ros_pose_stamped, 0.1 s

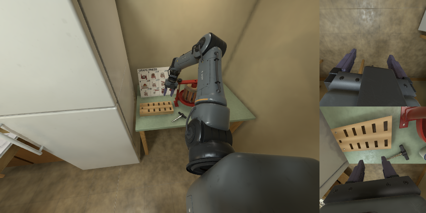R 152 -780 955, 20 16 -97, -95 -20 -23, 50. L 350 159 773, 0 0 -100, 0 -100 0, 94. Base. Head -85 46. Camera 166 -80 1531, 5 -69 -72, -100 -8 0
right_pose: {position: {x: 0.1520, y: -0.7801, z: 0.9550}, orientation: {x: -0.775, y: 0.619, z: -0.028, w: 0.124}}
right_gripper: {position: 0.0499}
left_pose: {position: {x: 0.3501, y: 0.1593, z: 0.7727}, orientation: {x: 1.000, y: 0.000, z: 0.000, w: 0.000}}
left_gripper: {position: 0.0940}
base: {forward: 0.0000, left: 0.0000, turn_left: 0.000}
head: {pan: -1.492, tilt: 0.804}

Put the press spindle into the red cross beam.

right_pose: {position: {x: 0.1474, y: -0.7736, z: 0.9450}, orientation: {x: -0.822, y: 0.554, z: -0.039, w: 0.129}}
head: {pan: -1.489, tilt: 0.804}
